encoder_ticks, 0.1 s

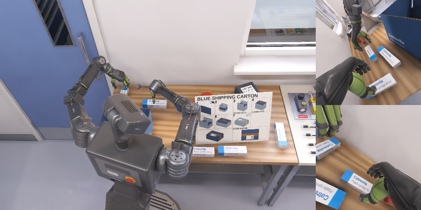R joints 79 -2 -94 60 57 -58 58, 577 121 917, -10 6 -99, 96 28 -8, 64, tips 15 7 125, 21 86 125, 4 86 125, -12 86 122, -28 89 109. L joints 64 47 -51 58 99 -86 -71, 551 340 961, -3 2 -100, -24 97 3, 50, tips 15 -15 124, 21 -79 125, 4 -79 125, -13 -79 122, -27 -81 109. Torso joints 469. Base. Camera -472 -417 2331, 55 28 -79, 36 -93 -7
2948,2022,978,2736,2700,1389,2711,64,15,7,125,21,86,125,4,86,125,-12,86,122,-28,89,109,2777,2584,1462,2712,3176,1072,1236,50,15,-15,124,21,-79,125,4,-79,125,-13,-79,122,-27,-81,109,469,0,0,2048

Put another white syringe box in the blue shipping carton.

2948,2022,977,2738,2698,1389,2714,64,15,7,125,21,86,125,4,86,125,-12,86,122,-27,88,109,2777,2532,1458,2587,3153,1088,1145,50,15,-15,124,21,-80,125,4,-80,125,-13,-79,122,-27,-82,109,469,0,0,2048
